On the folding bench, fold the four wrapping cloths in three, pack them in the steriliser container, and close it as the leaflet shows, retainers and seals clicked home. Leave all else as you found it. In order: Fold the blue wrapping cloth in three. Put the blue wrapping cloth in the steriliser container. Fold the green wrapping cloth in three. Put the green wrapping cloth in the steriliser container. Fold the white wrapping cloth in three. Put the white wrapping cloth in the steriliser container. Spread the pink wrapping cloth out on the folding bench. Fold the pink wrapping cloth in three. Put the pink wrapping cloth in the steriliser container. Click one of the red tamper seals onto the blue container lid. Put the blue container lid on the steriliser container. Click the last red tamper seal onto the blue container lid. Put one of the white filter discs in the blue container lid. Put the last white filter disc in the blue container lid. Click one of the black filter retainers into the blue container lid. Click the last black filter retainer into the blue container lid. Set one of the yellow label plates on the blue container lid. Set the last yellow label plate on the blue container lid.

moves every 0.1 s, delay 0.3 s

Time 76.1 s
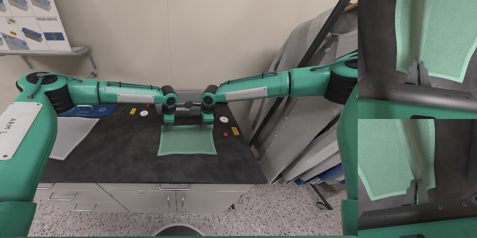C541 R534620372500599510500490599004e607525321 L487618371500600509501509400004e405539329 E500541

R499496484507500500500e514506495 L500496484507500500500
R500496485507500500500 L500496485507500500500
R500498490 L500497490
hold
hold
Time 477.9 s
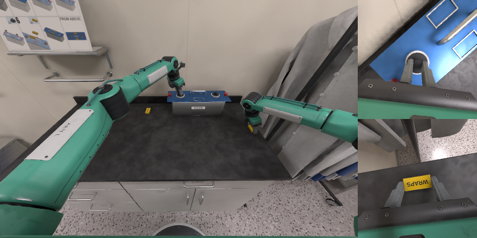C541 R610631381539592501502500400059e638560304 L501598432527593523565500424019e442554337 E500541

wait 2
L499505499499500501500
L499509498
L499508498499500501500
L499506497
L499503497
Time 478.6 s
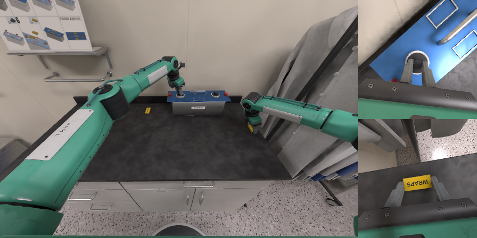C541 R610631381539592501502500400059e638560303 L501598432527593523564500424019e442554337 E500541

L499501497
L499498497499500501500
L499496497499500501500
hold
hold
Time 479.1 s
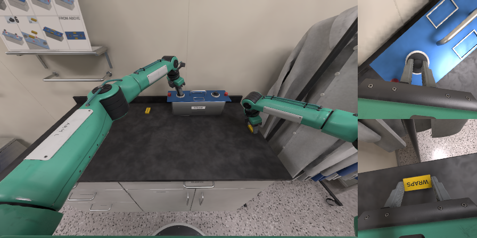C541 R610631381539592501502500400059e638560302 L501598431526594522564500424019e442553337 E500541

hold
hold
hold
L499498497
hold
hold
hold
L499499497
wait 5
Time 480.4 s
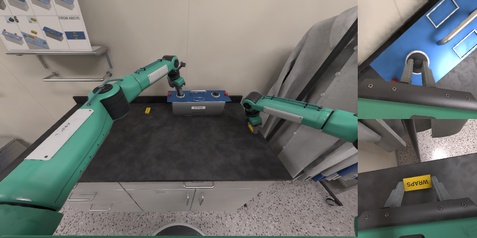C541 R610631380539592501502500400059e638560302 L501598431526594522565500424019e442553336 E500541

hold
hold
L499499498500500500509
hold
L499499498500500500517
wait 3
R499498499 L498498497
R499493499 L497490497
